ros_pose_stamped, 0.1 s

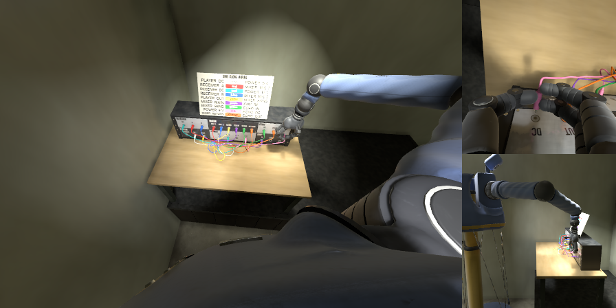R 644 -550 138, 10 9 -99, 33 94 12, 2, tips 0 -14 158, 15 10 159, -15 10 160. Head -19 53. Camera 124 -16 852, 57 -20 -80, -32 -95 1
pose: {position: {x: 0.6443, y: -0.5496, z: 0.1383}, orientation: {x: 0.169, y: 0.983, z: 0.054, w: 0.042}}
gripper: {position: 0.0017}
thumb: {thumb_x: 0.0000, thumb_y: -0.0138, thumb_z: 0.1578}
index: {index_x: 0.0152, index_y: 0.0104, index_z: 0.1587}
middle: {middle_x: -0.0152, middle_y: 0.0104, middle_z: 0.1598}
head: {pan: -0.330, tilt: 0.925}

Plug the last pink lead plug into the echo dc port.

pose: {position: {x: 0.6452, y: -0.5498, z: 0.1387}, orientation: {x: 0.169, y: 0.983, z: 0.054, w: 0.039}}
gripper: {position: 0.0000}
thumb: {thumb_x: 0.0000, thumb_y: 0.0053, thumb_z: 0.1445}
index: {index_x: 0.0152, index_y: -0.0037, index_z: 0.1502}
middle: {middle_x: -0.0152, middle_y: -0.0073, middle_z: 0.1494}
head: {pan: -0.328, tilt: 0.923}
